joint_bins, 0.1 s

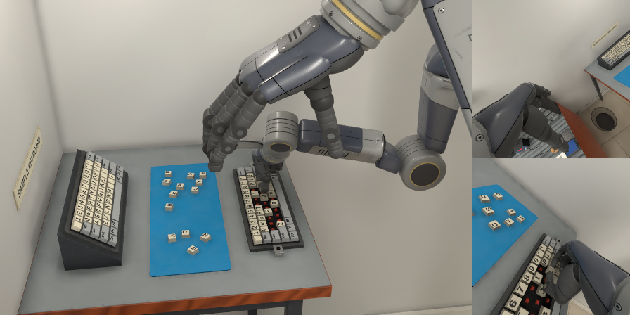R joints 15 10 -17 93 -35 -96 78, 430 -323 20, 0 -1 -100, 13 -99 1, 5, tips 18 32 107, 18 59 108, 6 45 62, -10 43 56, -22 42 51. L joints 54 94 -36 99 75 -115 35, 454 274 475, 0 0 -100, -100 0 0, 96, tips 15 12 123, 21 -106 124, 4 -106 125, -13 -107 122, -28 -104 102. Torso joints 675. Base. Camera 498 743 750, -1 -85 -52, -100 1 0

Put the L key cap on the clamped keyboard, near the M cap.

128 128 128 127 128 129 128 0 127 129 127 128 128 128 128 128 128 128 128 128 128 128 128 128 128 128 128 128 128 128 255 128 128 128 128 128 128 128 128 128 128 128 128 128 128 128 128 128 128 128
